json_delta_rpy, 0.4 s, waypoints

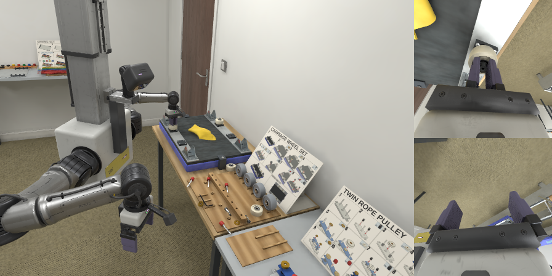R 406 -448 315, 0 0 -100, 0 -100 0, 94. L 113 668 124, 0 0 -100, -67 -74 0, 15. Base. Camera 689 -986 932, -18 87 -46, 97 23 7

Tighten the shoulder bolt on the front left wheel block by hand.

{"right": {"position": {"x": 0.1, "y": 0.0, "z": -0.1}}, "left": {"position": {"x": -0.1, "y": -0.1, "z": 0.0}, "rotation": {"roll": 0.0, "pitch": 0.0, "yaw": -55.4}, "grip": 0.00}, "base": {"forward": -0.1, "left": 0.2, "turn_left": 0.0}}
